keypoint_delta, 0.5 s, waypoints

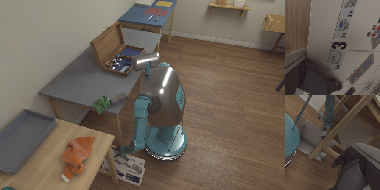R 47 1448 1282, -16 97 -20, -61 -26 -75, 40, tips 15 9 125, 15 84 125, 7 44 74. L -242 1615 807, -70 68 -22, -23 -50 -84, 0, tips 16 -38 124, 21 -49 125, 4 -50 124. Base. Camera 1824, 1 69 72, 100 -1 0

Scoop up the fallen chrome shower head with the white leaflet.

R500500500497499497503501503t500500500i500500500m500500500 L541500486500500500500500500t507462478i497525486m501515490 B500500500
